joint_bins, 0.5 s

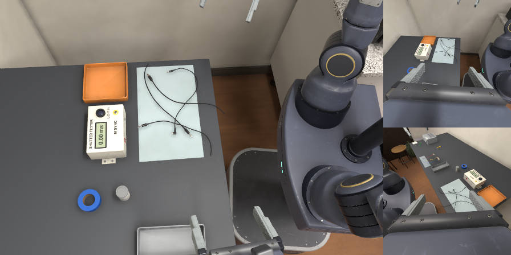R joints 24 0 0 102 37 81 73, 394 -237 327, 24 79 -57, 96 -29 0, 110. L joints 28 0 -3 100 38 86 62, 382 268 331, 25 -79 -55, -97 -23 -11, 110. Torso joints 508. Camera 471 361 919, -2 -42 -91, -100 -7 5

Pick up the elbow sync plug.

100 149 150 130 90 82 151 168 123 124 133 154 138 89 163 213 128
